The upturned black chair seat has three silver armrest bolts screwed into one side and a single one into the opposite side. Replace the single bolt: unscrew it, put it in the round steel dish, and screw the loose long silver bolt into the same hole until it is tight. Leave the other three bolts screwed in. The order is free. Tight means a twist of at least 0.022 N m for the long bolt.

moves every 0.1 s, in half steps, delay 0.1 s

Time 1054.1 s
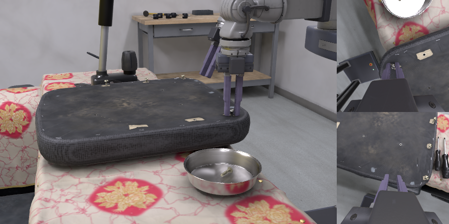C518 R527567539458588478453500588022e575511565 L538574469500600500401500517013e561511478

L502498501500614500500
L502498501500616500500
L500498500500616500500
L500498500499616502500
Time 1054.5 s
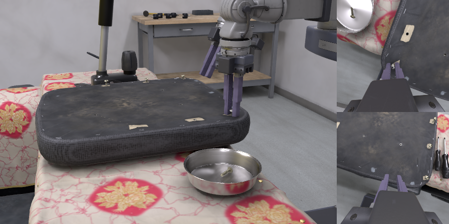C518 R527567539458588478453500588022e575511565 L538574469500600500446500584013e561511478

L502498501499616502500
L502498501497616500500
L502498501498616499500
L502498501500616500500
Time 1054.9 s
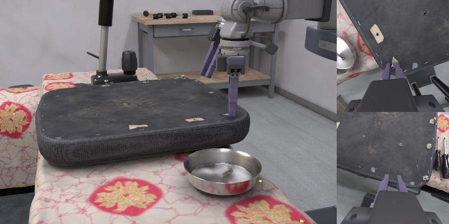C518 R527567539458588478453500588022e575511565 L538574469500600500526500597013e561511479

L502498501500616500500
L502498501500616500500
L500498500500616500500
L500498500500616500500
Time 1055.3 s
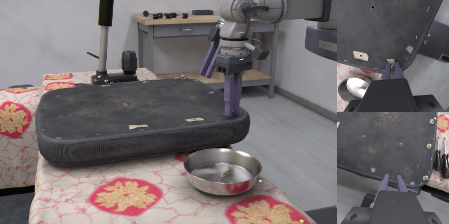C518 R527567539458588478453500588022e575511565 L538574469500600500589500546013e561511478

L502498501499616502500
L502498501499616502500
L502498501499616502500
L500498500500616500500
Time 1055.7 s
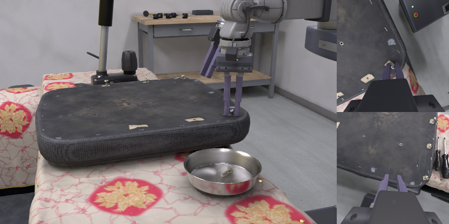C518 R527567539458588478453500588022e575511565 L538574469500600500594500465012e561511479

L502498501500608500500
L502498501500568500500
L502498501499528502500
L500498500500506500500
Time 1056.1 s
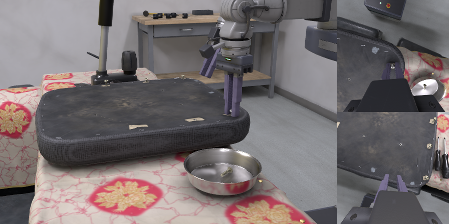C518 R527567539458588478453500588022e575511565 L538574469500600500557500418012e561511478

hold
hold
L502498501499496502510
L502498501499488502505
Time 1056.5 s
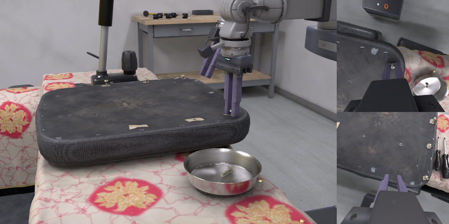C518 R527567539458588478453500588022e575511565 L538574469500600500556500417012e561511478

L502498501500450500500
L502498501500410500500
L500498500500390500500
L499498502500386500500
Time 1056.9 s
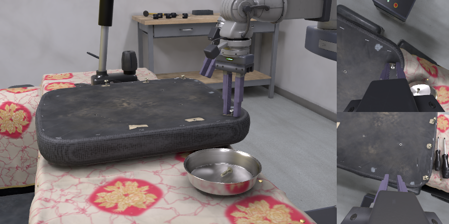C518 R527567539458588478453500588022e575511565 L538574469499600500586500449017e561511479

L499498502500384500500
L502498501500384500500
L502498501500384500500
L500498500500382500500
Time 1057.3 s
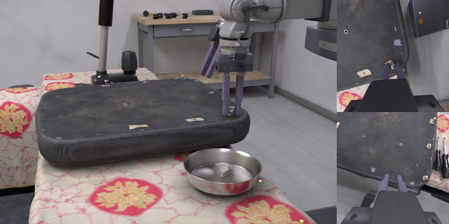C518 R527567539458588478453500588022e575511565 L538574469500600500596500529017e561511479

L500498500500384500500
L500498500502384501500
L502498501502384501500
L502498501500384500500
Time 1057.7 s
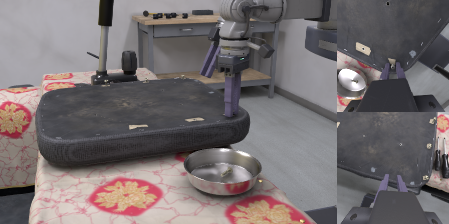C518 R527567539458588478453500588022e575511565 L537574469499600500543500590017e561511479

L500498500500384500500
L500498500500384500500
L500498500500384500500
L502498501500384500500
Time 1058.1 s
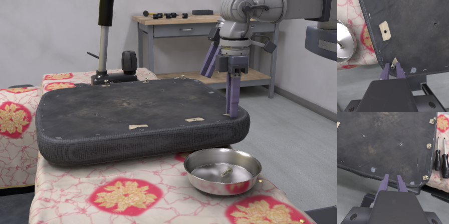C518 R527567539458588478453500588022e575511565 L538574469500600500462500593017e561511479

L500498500502384501500
L500498500502386501500
L500498500500384500500
L502498501500382500500
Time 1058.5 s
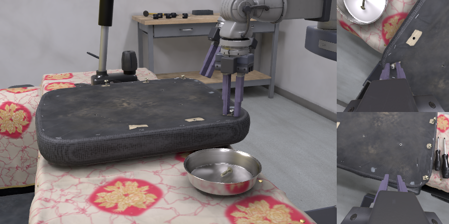C518 R527567539458588478453500588022e575511565 L537574469500600500406500535017e561511479

L502498501500382500500
L500498500502382501500
L500498500500384500500
L500498500500384500500
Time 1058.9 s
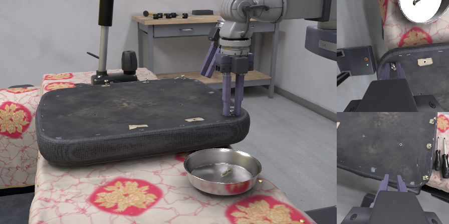C518 R527567539458588478453500588022e575511565 L537574469500600500412500453017e561511478

L500498503500386500500
L500498500500384500500
L500498500500384500500
L500498500499390502500
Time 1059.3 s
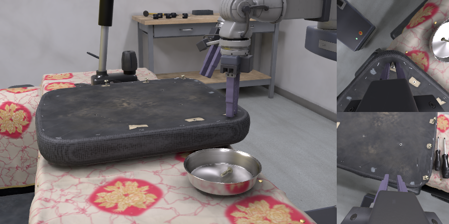C518 R527567539458588478453500588022e575511565 L537574469500600500475500403017e561511478

L502498501499430502500
L502498501500472500500
hold
hold
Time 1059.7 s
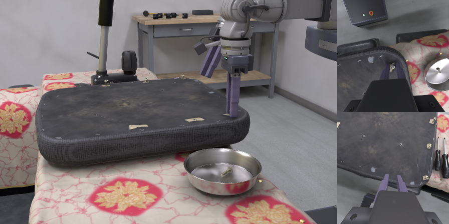C518 R527567539458588478453500588022e575511565 L538574469500600500517500401017e561511479

L500498500500504500492
L500498500500512500500
L500498500500550500500
L502498501500590500500
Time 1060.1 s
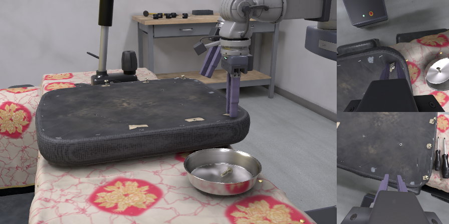C518 R527567539458588478453500588022e575511565 L537574469500600500509500400013e561511478

L502498501500610500500
L502498501500616500500
L502498501500616500497
L500498500500616500500
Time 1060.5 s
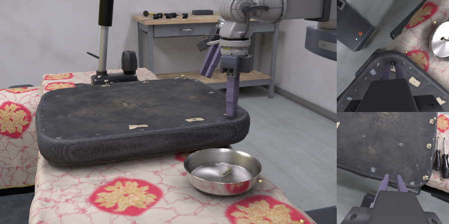C518 R527567539458588478453500588022e575511565 L538574469500600500436500423012e561511479

L500498500500616500500
L500498500500618500500
L502498501500616500500
L500498500500616500500
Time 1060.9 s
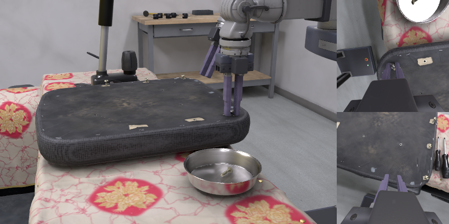C518 R527567539458588478453500588022e575511565 L538574469500600500400500496012e561511478

L500498500500616500500
L500498500500616500500
L500498500499616502500
L500498500499614502500
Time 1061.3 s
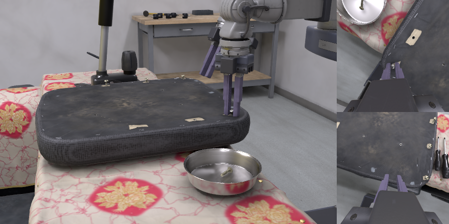C518 R527567539458588478453500588022e575511565 L538574469500600500430500571012e561511478

L500498500498616499500
L502498501498618499500
L500498503500618500500
L499498502500616500500
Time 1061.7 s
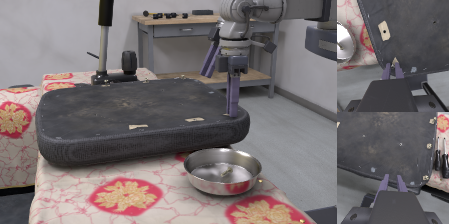C518 R527567539458588478453500588022e575511565 L538574469500600500505500600012e561511478

L500498500500616500500
L502498501499616502500
L502498501499616502500
L500498503500616500500
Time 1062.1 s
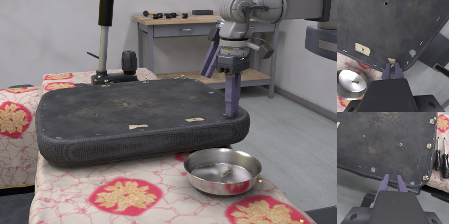C518 R527567539458588478453500588022e575511565 L538574469500600500578500563012e561511479

L500498503500616500500
L500498503500616500500
L502498501500616500500
L502498501500616500500
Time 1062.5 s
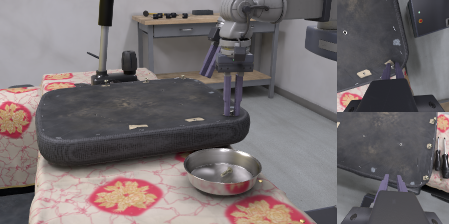C518 R527567539458588478453500588022e575511565 L538574469500600500599500485012e561511479

L502498501500616500500
L500498500500610500500
L502498501500568500500
L502498501499528502500
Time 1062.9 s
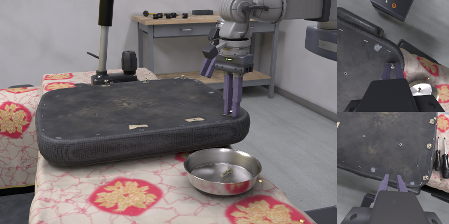C518 R527567539458588478453500588022e575511565 L537574469500600500560500420012e561511478

hold
hold
L502498501500496500505
L502498501500486500500
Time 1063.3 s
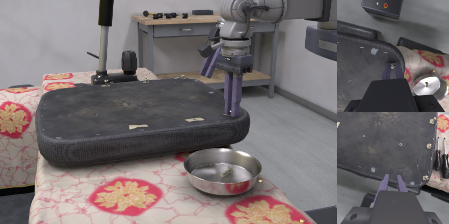C518 R527567539458588478453500588022e575511565 L538574469500600499555500417012e561511479

L502498501500450500500
L500498503500410500500
L499498502502388501500
L500498500502384501500
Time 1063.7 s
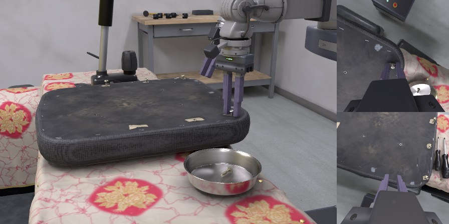C518 R527567539458588478453500588022e575511565 L538574469500600499586500448017e561511479

L501498498500384500500
L500498500500384500500
L499498502500384500500
L502498501500384500500
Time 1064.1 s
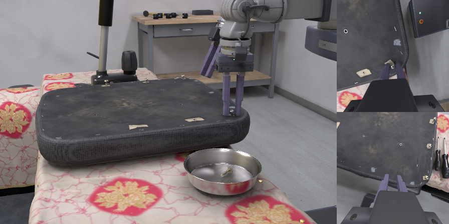C518 R527567539458588478453500588022e575511565 L537574469500600500596501529017e561511479

L502498501500384500500
L500498500500384500500
L500498500502384501500
L500498500502384501500
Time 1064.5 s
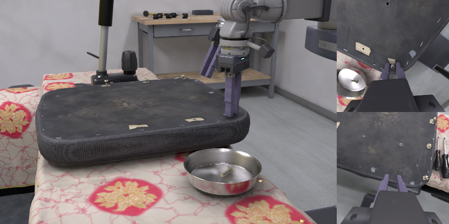C518 R527567539458588478453500588022e575511565 L537574469500600500543501590017e561511479

L502498501500384500500
L500498500500384500500
L500498500500384500500
L500498500500384500500
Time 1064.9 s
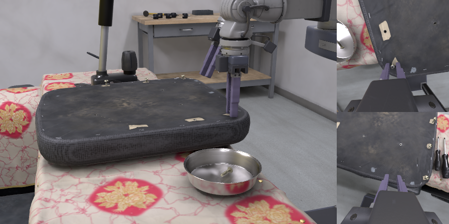C518 R527567539458588478453500588022e575511565 L537574469500600500463500593017e561511479

L502498501500384500500
L502498501502384501500
L500498500502384501500
L500498500500384500500
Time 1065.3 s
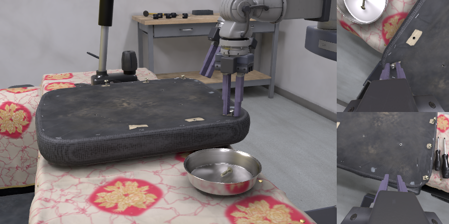C518 R527567539458588478453500588022e575511565 L538574469500600500406500535017e561511478

L500498500500382500500
L502498501500382500500
L500498500500384500500
L500498500500384500500
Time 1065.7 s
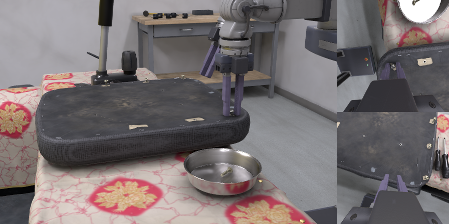C518 R527567539458588478453500588022e575511565 L538574469500600500412500453017e561511479

L499498502500384500500
L502498501499382502500
L502498501499384502500
L502498501502392501500
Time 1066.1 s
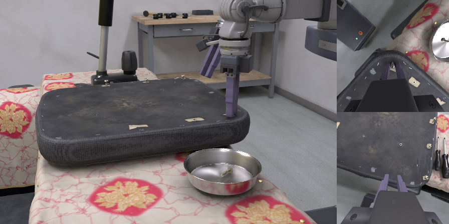C518 R527567539458588478453500588022e575511565 L538574469500600499476499403017e561511479

L500498500502430501500
hold
hold
hold
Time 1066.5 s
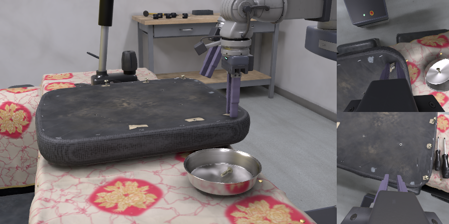C518 R527567539458588478453500588022e575511565 L538574469500600500516500401017e561511478

L499498502500502500493
L499498502500512500500
L502498501500550500500
L502498501498590499500
L502498501498612499500
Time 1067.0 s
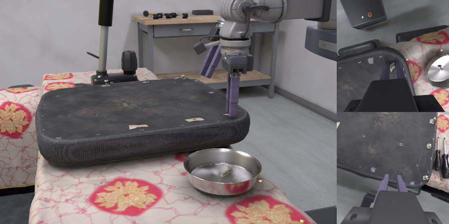C518 R527567539458588478453500588022e575511565 L537574469500600500493500400012e561511479

L502498501500614500497
L502498501500616500500
L502498501500618500500
L500498500500618500500
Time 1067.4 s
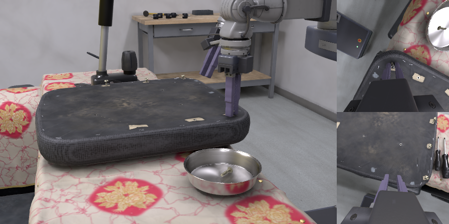C518 R527567539458588478453500588022e575511565 L537574469500600499422499437012e561511479

L500498500500616500500
L500498500500616500500
L500498500498618499500
L500498500498616499500
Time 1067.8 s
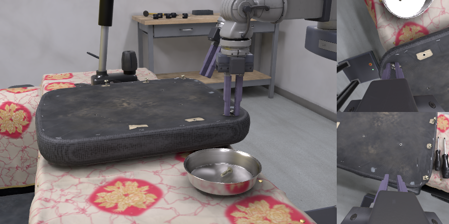C518 R527567539458588478453500588022e575511565 L538574469499600500401499516012e561511479

L500498500500616500500
L500498500500616500500
L500498500500616500500
L500498500500616500500
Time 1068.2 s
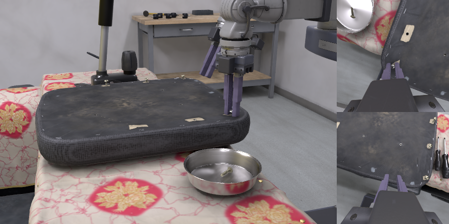C518 R527567539458588478453500588022e575511565 L538574469500600500445500584012e561511478

L500498500500616500500
L499498502499618502500
L499498502499618502500
L502498501499616502500
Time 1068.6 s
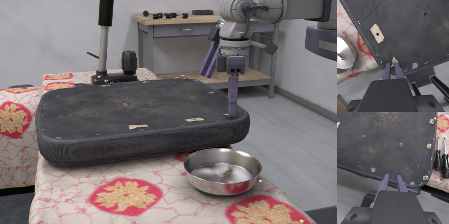C518 R527567539458588478453500588022e575511565 L538574469500600500526500597012e561511478

L502498501498616499500
L502498501498616499500
L499498502500616500500
L500498503500618500500
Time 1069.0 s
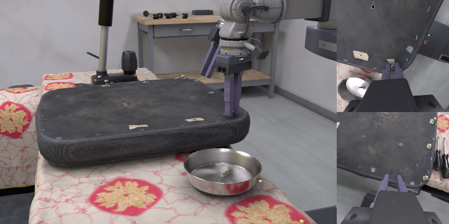C518 R527567539458588478453500588022e575511565 L538574469500600500589500546012e561511479

L500498503500616500500
L502498501500618500500
L502498501500618500500
L502498501500616500500
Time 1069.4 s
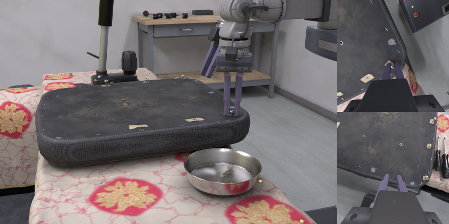C518 R527567539458588478453500588022e575511565 L538574469500600500594500465012e561511479

L502498501500608500500
L502498501502570501500
L502498501502528501500
hold
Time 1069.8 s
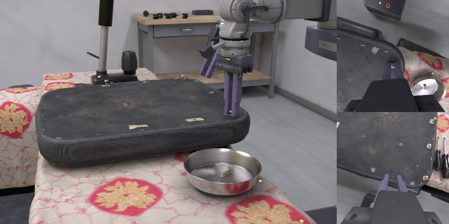C518 R527567539458588478453500588022e575511565 L538574469500600500556500417012e561511478

hold
L500498503500498500506
L502498501500488500500
L502498501500450500500
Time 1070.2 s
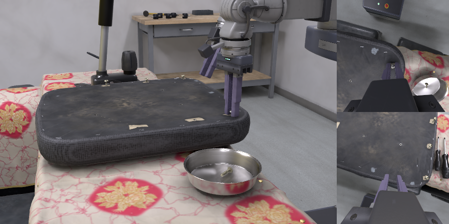C518 R527567539458588478453500588022e575511565 L538574469500600500558500419015e561511478

L500498500500410500500
L499498502500388500500
L500498500500384500500
L500498500500384500500
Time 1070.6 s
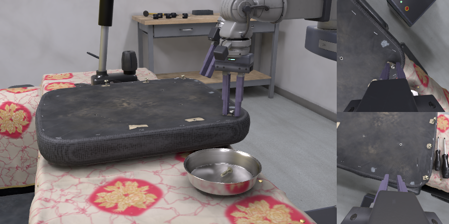C518 R527567539458588478453500588022e575511565 L537574469500600500597500478018e561511478

L500498500500384500500
L500498500500384500500
L502498501500384500500
L502498501500384500500
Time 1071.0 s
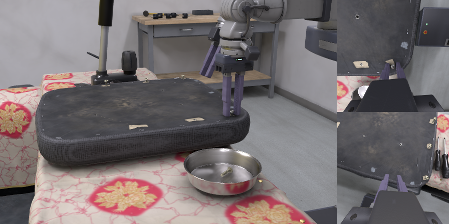C518 R527567539458588478453500588022e575511565 L537574469500600500582500557018e561511479

L502498501500384500500
L500498500500384500500
L500498500500384500500
L500498500500384500500
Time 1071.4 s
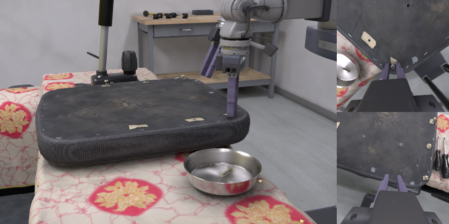C518 R527567539458588478453500588022e575511565 L538574469500600499513501599018e561511479

L500498500502384501500
L500498500502384501500
L502498501500384500500
L502498501500384500500
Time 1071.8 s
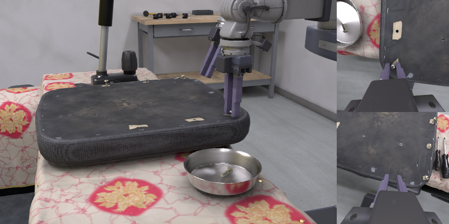C518 R527567539458588478453500588022e575511565 L538574469500600500435500576018e561511479

L500498500500384500500
L500498500502384501500
L500498500502384501500
L502498501500384500500
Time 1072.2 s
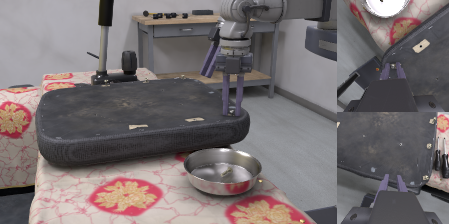C518 R527567539458588478453500588022e575511565 L538574469500600500400500504018e561511478

L500498503500384500500
L499498502500384500500
L500498500500384500500
L500498500500384500500
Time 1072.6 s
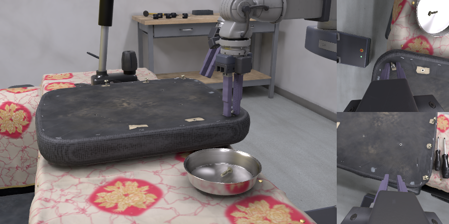C518 R527567539458588478453500588022e575511565 L537574469500600500430500428018e561511479

L500498500500384500500
L500498500502384501500
L502498501499392502500
L502498501499430502500
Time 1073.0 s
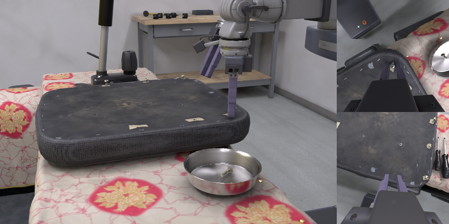C518 R527567539458588478453500588022e575511565 L537574469500600500504500400018e561511479

L502498501500474500500
hold
L500498500500500500500
L500498500500500500492
L500498500500502500500
L500498500500512500500
